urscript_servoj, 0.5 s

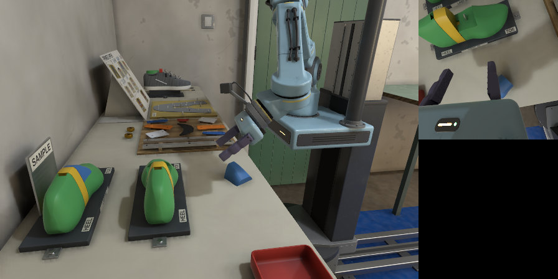R joints -48 49 17 92 -103 66 -71, 494 469 928, 76 -9 -64, -12 -99 0, 69. Torso joints 517. Camera 622 1050 1162, -15 -92 -36, -99 16 1
servoj([-0.8432, 0.8551, 0.3052, 1.6030, -1.7968, 1.1563, -1.2378])
rq_move(9)
set_torso([0.517])

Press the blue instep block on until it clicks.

servoj([-0.9649, 0.9278, 0.2566, 1.4853, -1.6155, 1.4787, -1.2068])
